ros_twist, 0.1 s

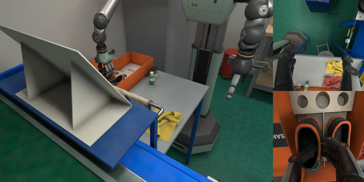R 631 -372 111, 2 3 -100, -2 100 3, 4, tips 0 -10 142, 23 12 145, 0 12 145, -23 12 145. L 521 313 215, 0 -1 -100, 100 1 0, 126, tips 0 76 145, 23 -74 147, 0 -74 147, -23 -74 147. Base. Camera 1274 372 711, -62 -49 -61, -59 80 -5

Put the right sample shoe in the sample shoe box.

right_twist: {linear: {x: 0.001, y: -0.004, z: -0.008}, angular: {x: 0.00, y: 0.00, z: 0.00}}
right_gripper: {position: 0.000}
right_thumb: {thumb_x: 0.000, thumb_y: 0.000, thumb_z: 0.000}
right_index: {index_x: 0.000, index_y: 0.000, index_z: 0.000}
right_middle: {middle_x: 0.000, middle_y: 0.000, middle_z: 0.000}
right_ring: {ring_x: 0.000, ring_y: 0.000, ring_z: 0.000}
left_twist: {linear: {x: 0.000, y: 0.000, z: 0.000}, angular: {x: 0.00, y: 0.00, z: 0.00}}
left_gripper: {position: 0.126}
left_thumb: {thumb_x: 0.000, thumb_y: 0.000, thumb_z: 0.000}
left_index: {index_x: 0.000, index_y: 0.000, index_z: 0.000}
left_middle: {middle_x: 0.000, middle_y: 0.000, middle_z: 0.000}
left_ring: {ring_x: 0.000, ring_y: 0.000, ring_z: 0.000}
cmd_vel: {linear: {x: 0.000, y: 0.000}, angular: {z: 0.00}}
